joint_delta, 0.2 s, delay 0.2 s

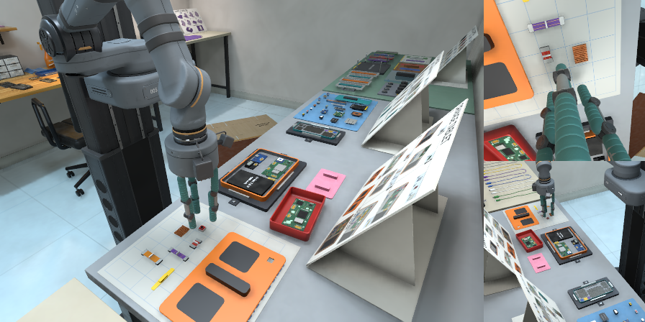R joints 88 -83 52 102 -7 30 47, 443 -187 46, -1 1 -100, -87 -50 0, 40. Torso joints 863. Base. Camera 800 -539 488, -48 71 -52, 83 55 -2

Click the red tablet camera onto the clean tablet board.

R503495504502491487512500
